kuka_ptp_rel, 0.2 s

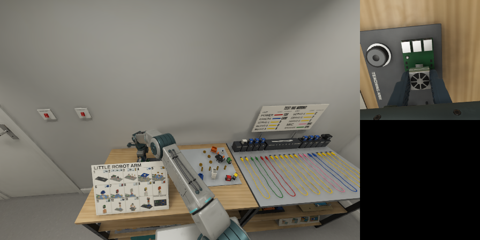R joints -25 73 12 52 -15 56 -47, 649 344 67, 0 -1 -100, 100 -10 0, 29. Torso joints 588. Base. Camera 11 140 857, 81 -10 -57, -12 -99 0

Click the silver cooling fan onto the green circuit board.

PTP_REL {A1 -0.25, A2 1.29, A3 -0.12, A4 -0.95, A5 -0.08, A6 -0.27, A7 0.06}
GRIP(1.1)
